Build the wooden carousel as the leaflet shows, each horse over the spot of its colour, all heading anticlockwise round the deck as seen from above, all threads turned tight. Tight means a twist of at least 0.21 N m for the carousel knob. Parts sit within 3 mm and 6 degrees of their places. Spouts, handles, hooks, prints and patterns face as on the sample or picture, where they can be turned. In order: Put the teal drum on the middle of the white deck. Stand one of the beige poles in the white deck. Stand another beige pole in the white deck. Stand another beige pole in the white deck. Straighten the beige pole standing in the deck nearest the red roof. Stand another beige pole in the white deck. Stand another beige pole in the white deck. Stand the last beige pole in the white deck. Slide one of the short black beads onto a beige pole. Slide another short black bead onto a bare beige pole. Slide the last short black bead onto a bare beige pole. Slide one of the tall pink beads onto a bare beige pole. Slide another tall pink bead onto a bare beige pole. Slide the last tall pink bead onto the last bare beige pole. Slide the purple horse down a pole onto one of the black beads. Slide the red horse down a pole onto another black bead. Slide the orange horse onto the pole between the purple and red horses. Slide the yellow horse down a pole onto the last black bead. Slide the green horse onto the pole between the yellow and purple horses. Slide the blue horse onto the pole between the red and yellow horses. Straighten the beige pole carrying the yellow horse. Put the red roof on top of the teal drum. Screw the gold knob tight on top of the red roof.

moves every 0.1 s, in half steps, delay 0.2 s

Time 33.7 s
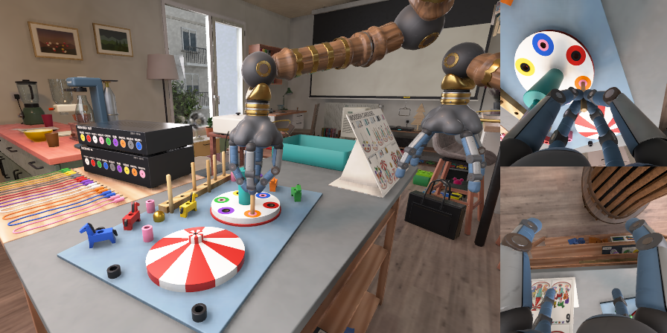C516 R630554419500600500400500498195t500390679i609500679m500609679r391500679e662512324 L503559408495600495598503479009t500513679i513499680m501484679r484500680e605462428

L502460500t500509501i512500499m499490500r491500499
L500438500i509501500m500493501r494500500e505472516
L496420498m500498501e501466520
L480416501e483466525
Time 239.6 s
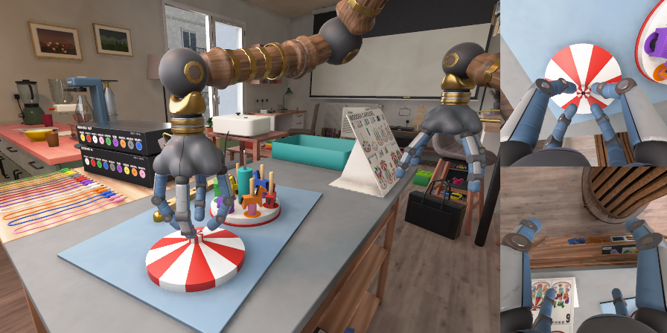C516 R630554419500600500400500498195t500390679i609500679m500609679r391500679e663512324 L472563368500600500505500600046t500533679i533500679m500467678r467500679e556471425

hold
L502478500t500495500i496500500m500504500r506500500
L502456506
L509436526t500495500i496500500m500504500e511464528
L516426545500502500500t500495500i495500500m500504500r506500499e523452535
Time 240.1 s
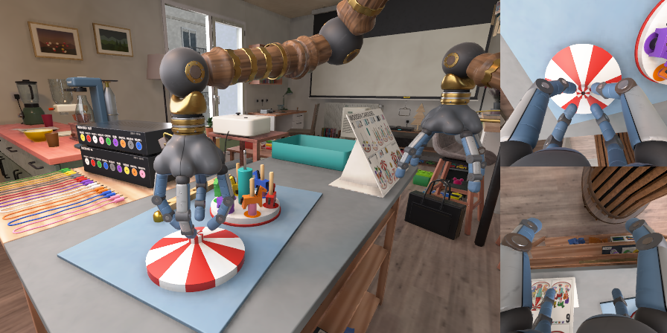C516 R630554419500600500400500498195t500390679i609500679m500609679r391500679e663512324 L472562369500600500505500600045t500532679i533500679m500468679r468500679e557470426

L521434569500504500500t500495500m500504500
L523448585500506498500i495500500m500504500
L525458593500506498500t500498499i497500499m500503499r503500499
L526464597500506500500t500495498i493500497m500507497r508500497
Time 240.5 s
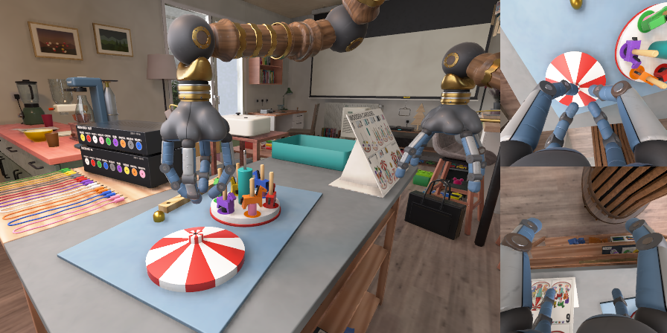C516 R630554419500600500400500498195t500390679i609500679m500609679r391500679e663512324 L475548379499600501507499600033t500525679i527500679m500473679r475500679e563461432

L526468599500506500500t500499500i499500500m500501500r500499500
L526466599500506500500t500501501m500500501r498500501
L528466599500506500500
L528466599500506500500r498500501e545458514
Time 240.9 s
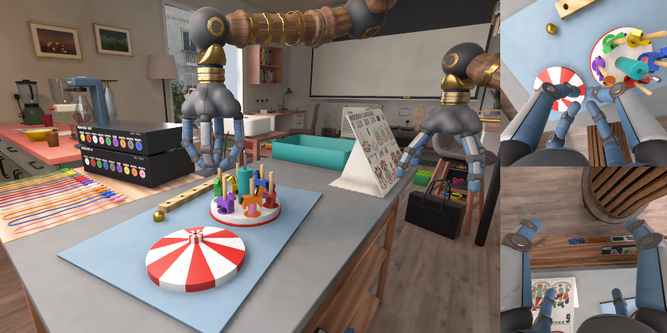C516 R630554419500600500400500498195t500390679i609500679m500609679r391500679e663512324 L480540400500600500511500599023t500521678i522500677m500478677r480500677e576453438

L528466599500506500500e538458513
L528470599502506500500e536464509
L526484597502506500500
L525508593500506500500
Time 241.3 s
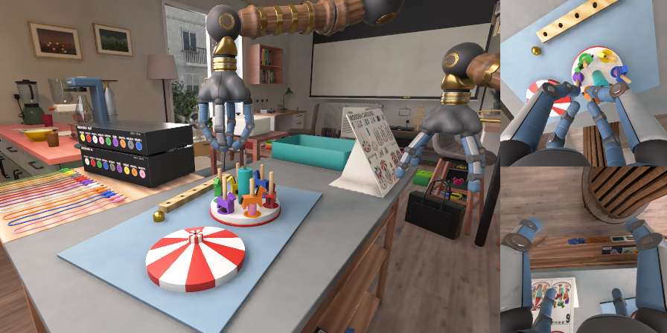C516 R630554419500600500400500498195t500390679i609500679m500609679r391500679e663512324 L485534420500600500515500599028t500523679i523500678m500476679r477500679e587444441

L519544569500506500500
L511572540
L507572514e492530490
L504552502
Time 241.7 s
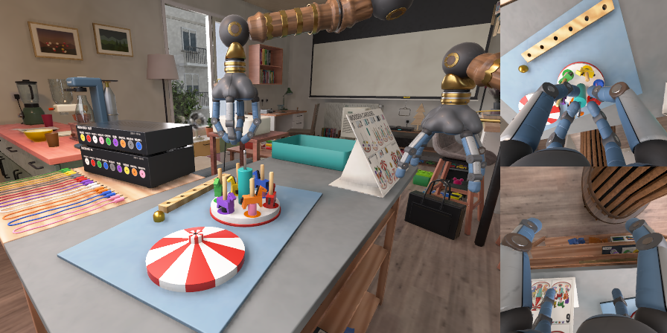C516 R630554419500600500400500498195t500390679i609500679m500609679r391500679e663512324 L490533441500600499520501598028t500523679i524500678m500476679r476500679e592442440

L502524496
hold
hold
hold
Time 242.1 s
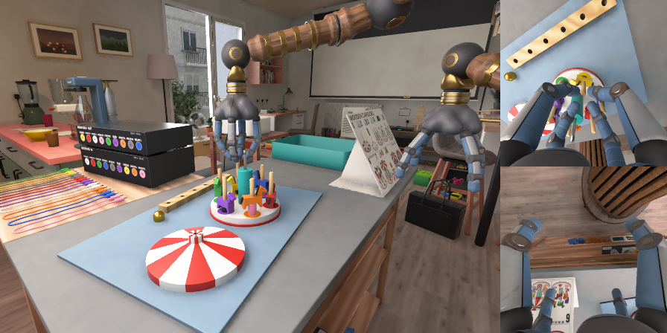C516 R630554419500600500400500498195t500390679i609500679m500609679r391500679e663512324 L491547445500600499520501598028t500523679i524500678m500476679r476500679e591448439

L502510498
L500522496
L500530496
L502534498
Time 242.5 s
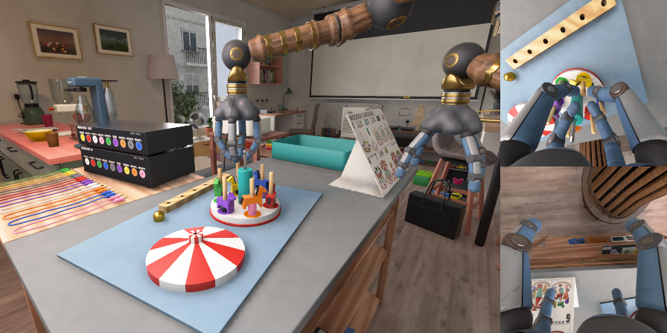C516 R630554419500600500400500498195t500390679i609500679m500609679r391500679e663512324 L491548445500600500521500598028t500523679i524500678m500476679r476500679e591448438

L504530498
L504518498
L502508496
hold
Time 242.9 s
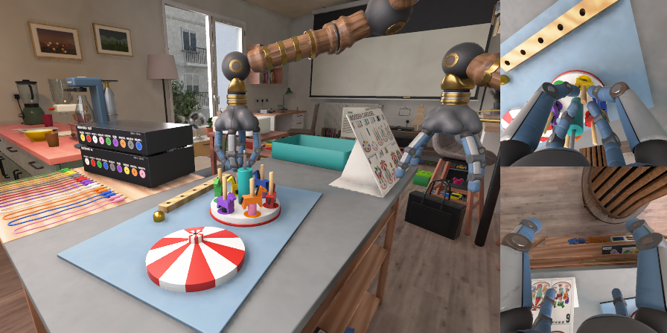C516 R630554419500600500400500498195t500390679i609500679m500609679r391500679e663512324 L491555445500600500521500598028t500523679i524500678m500476679r476500679e590452437

hold
hold
Lt500495500i496500500m500505500r504500500
hold
Lt500495500i495500500m500505500r505500500
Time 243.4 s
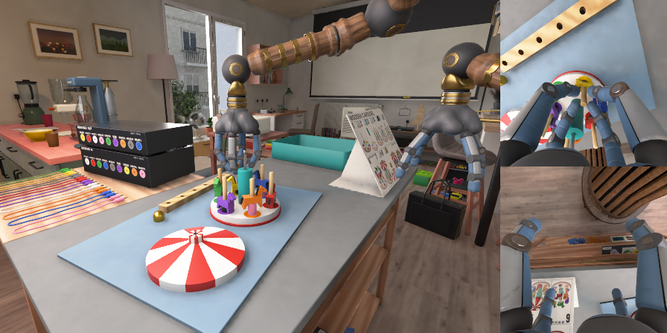C516 R630554419500600500400500498195t500390679i609500679m500609679r391500679e663512324 L491557444500600500521500598028t500523679i524500678m500476679r476500679e590453437

Lt500495500i495500500m500505500r505500500
Lt500495500i495500500m500505500r505500500
Lt500494500i495500500m500505500r505500500
Lt500494500i495500500m500506500r505500500
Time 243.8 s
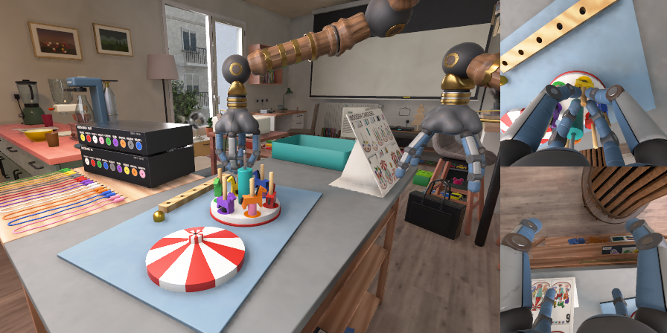C516 R630554419500600500400500498195t500390679i609500679m500609679r391500679e663512324 L491557444500600500521500598016t500517679i518500679m500482679r482500679e590453437

Lt500500499i495500500m500506500r505500500
Lt500501499i495500500m500501499r501500500
Lt500489494i488500492m500514491r513500492
Lt500480489i476499483m500525482r525500483
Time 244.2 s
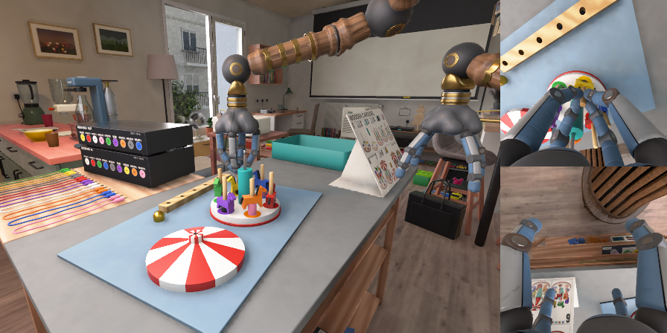C516 R630554419500600500400500498195t500390679i609500679m500609679r391500679e663512324 L491557444500600500521500598009t500514680i514501680m500485681r486500680e590453437

Lt500474484i467499474m500534475r534500474
L502500498r533500475
L502504498i468500476
L502506498r532501476
L504508496
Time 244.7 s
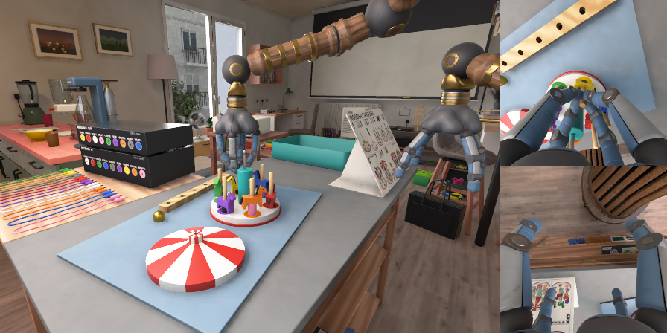C516 R630554419500600500400500498195t500390679i609500679m500609679r391500679e663512324 L491557444500600500521500598005t500511678i512500678m500486679r487500678e590453436

L506508494
L506508494
L506508496
hold
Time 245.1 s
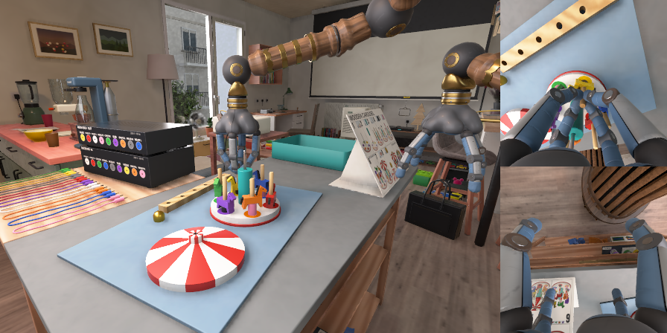C516 R630554419500600500400500498195t500390679i609500679m500609679r391500679e663512324 L491557444500600500521500598005t500511678i512500678m500486679r488500678e590453436

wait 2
L502506496t500488493i483500489m499518489r517500489
L502504498t500499500i499500500m500501500r501500500
L502502498t500501500i501500500m500499500r499500500
Lt500502500i501500500m500499500r499500500
L502498498t500502499i502500499m500499499r499500499
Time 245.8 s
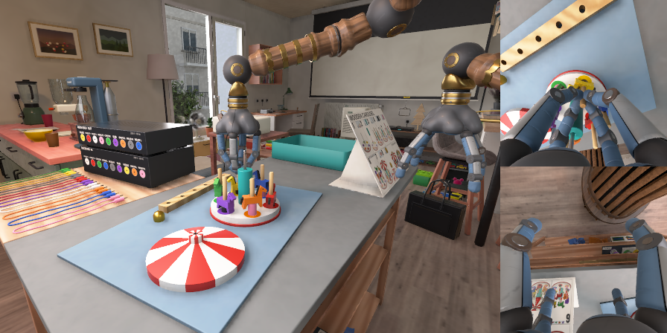C516 R630554419500600500400500498195t500390679i609500679m500609679r391500679e663512324 L492557444500600500521500598006t500512679i513500678m500486679r487500678e590453436

L502492498t500502499i502500499m500498499r498500499
L502474498t500509499i509500499m500492499r491500499
L502456498t500514500i514500501m500486500r484500500e502476510
L502432498t500516501i515500501m500486501r485500501e505462516
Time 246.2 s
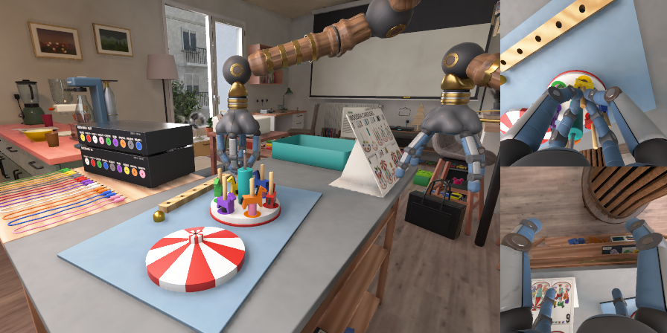C516 R630554419500600500400500498195t500390679i609500679m500609679r391500679e663512324 L492557444500600500521500598011t500514678i515500678m500484679r484500678e590453436

L502414496t500510501m500490501
L499406486
L495412468
L486440438
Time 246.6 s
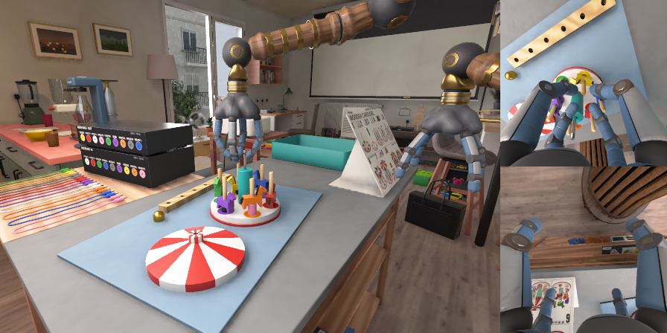C516 R630554419500600500400500498195t500390679i609500679m500609679r391500679e663512324 L491544444499600500521500598041t500530679i529500678m500470679r470500678e592446439

L479474413e472498505
L474506399
L474524397
L476532397
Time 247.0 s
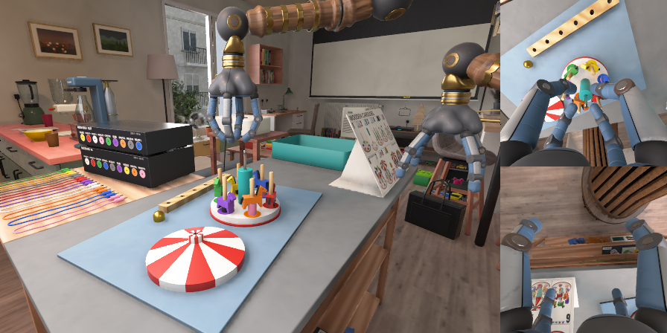C516 R630554419500600500400500498195t500390679i609500679m500609679r391500679e663512324 L489531434499600500521500598043t500531679i531500679m500468679r468500679e591442441

L478532401
L478530401500500500500
L478530397e443538484
L476532399e441536482
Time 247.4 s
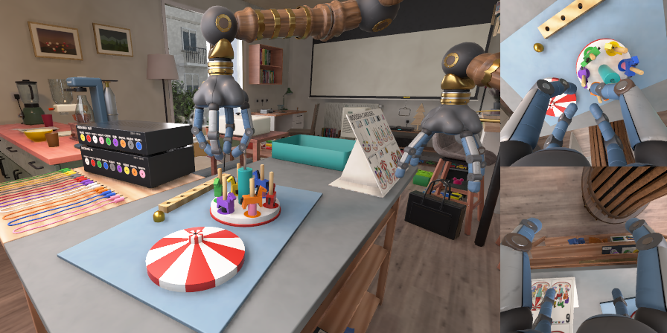C516 R630554419500600500400500498195t500390679i609500679m500609679r391500679e663512324 L483537410500600500521500598043t500531679i531500679m500468679r468500679e581450439

L476532401
L476534401
L478542405
L483558419
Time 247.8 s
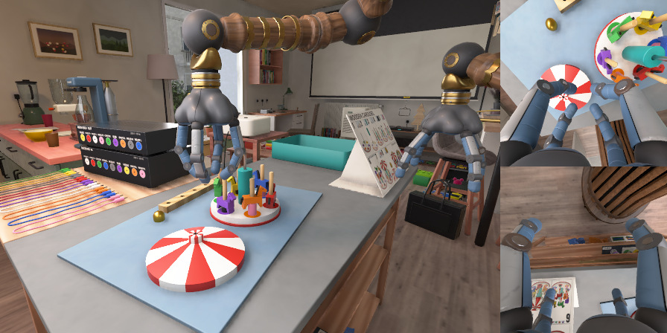C516 R630554419500600500400500498195t500390679i609500679m500609679r391500679e663512324 L477545388500600500521500598043t500531679i531500679m500468679r468500679e569459434

L486568436
L493560462
L499544484
L502522496
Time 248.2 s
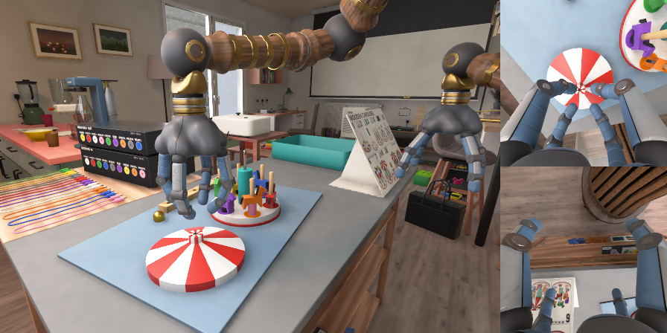C516 R630554419500600500400500498195t500390679i609500679m500609679r391500679e663512324 L473555372500600500521500598043t500531679i531500679m500468679r468500679e558470426

hold
hold
hold
L502512498
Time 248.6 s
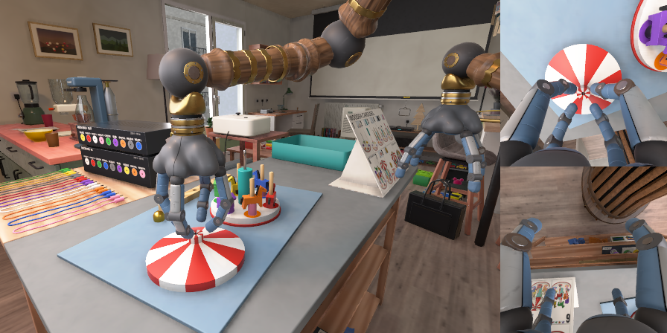C516 R630554419500600500400500498195t500390679i609500679m500609679r391500679e663512324 L472563369500600500521500598043t500531679i531500679m500468679r468500679e558473424

L502526498
L502528498
L502522498
L502512498
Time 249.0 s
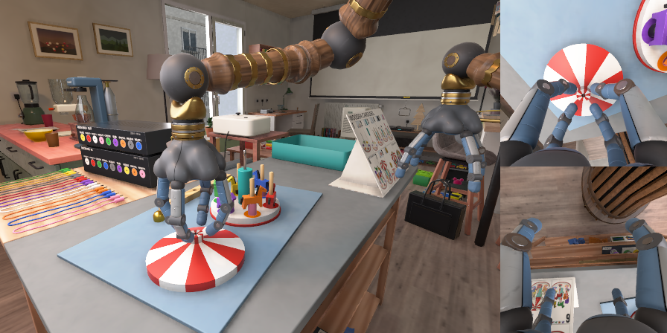C516 R630554419500600500400500498195t500390679i609500679m500609679r391500679e663512324 L472566368500600500521500598043t500531679i531500679m500468679r468500679e558474423

hold
L502498498
hold
Lt500497500i498500500m500503500r503500500
Lt500495500i495500500m500506500r505500500
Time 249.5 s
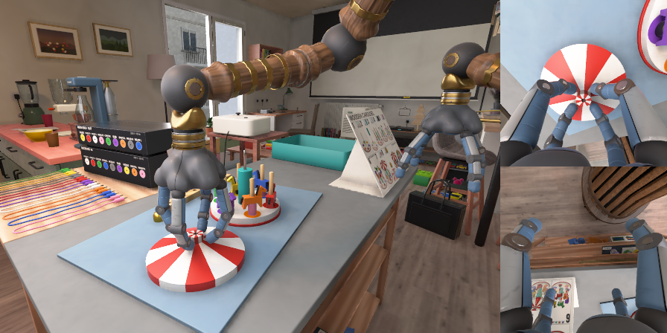C516 R630554419500600500400500498195t500390679i609500679m500609679r391500679e663512324 L472570368500600500521500598043t500531679i531500679m500468679r468500679e558475422

Lt500495500
Lt500495500i495500500m500506500r505500500
Lt500495500i495500500m500506500r505500500
Lt500495500i495500500m500506500r505500500
Lt500494500i495500500m500506500r505500500
